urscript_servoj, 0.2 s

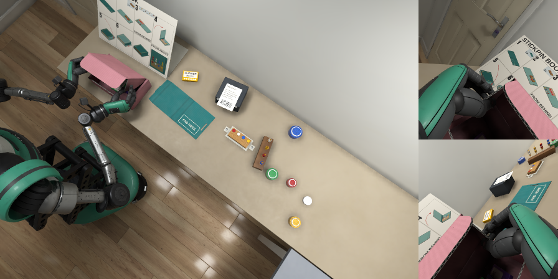R joints 26 33 -52 123 -40 -82 153, 533 -114 132, 90 34 -27, 36 -93 1, 1, tips 14 40 124, 21 57 127, 2 54 127, -12 50 120, -27 49 110. L joints 35 31 -61 120 -38 -90 157, 534 91 135, 91 -32 -27, -33 -94 -1, 0, tips 16 -41 124, 21 -56 126, 4 -55 126, -12 -53 122, -27 -51 108. Torso joints 232. Base. Camera 365 -670 1162, 18 13 -97, 60 -80 0
servoj([0.4529, 0.5738, -0.9028, 2.1454, -0.6932, -1.4348, 2.6689]) # right
rq_move(253) # right
set_thumb([0.014, 0.040, 0.124]) # right
set_index([0.021, 0.057, 0.127]) # right
set_middle([0.002, 0.054, 0.127]) # right
set_ring([-0.012, 0.050, 0.120]) # right
set_little([-0.027, 0.049, 0.110]) # right
servoj([0.6071, 0.5459, -1.0597, 2.0961, -0.6630, -1.5696, 2.7406]) # left
rq_move(255) # left
set_thumb([0.016, -0.041, 0.124]) # left
set_index([0.021, -0.056, 0.126]) # left
set_middle([0.004, -0.055, 0.126]) # left
set_ring([-0.012, -0.053, 0.122]) # left
set_little([-0.027, -0.051, 0.108]) # left
set_torso([0.232])
set_base([0.000, 0.000, 0.0000])

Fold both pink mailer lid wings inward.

servoj([0.4395, 0.5841, -0.9065, 2.1445, -0.6804, -1.4207, 2.6747]) # right
rq_move(255) # right
set_thumb([0.016, 0.055, 0.118]) # right
set_index([0.021, 0.043, 0.121]) # right
set_middle([0.004, 0.044, 0.121]) # right
servoj([0.5887, 0.5575, -1.0633, 2.0958, -0.6534, -1.5536, 2.7480]) # left
set_thumb([0.016, -0.056, 0.119]) # left
set_index([0.020, -0.043, 0.121]) # left
set_middle([0.004, -0.046, 0.122]) # left
set_ring([-0.012, -0.050, 0.121]) # left
set_base([0.000, 0.000, 0.0001])
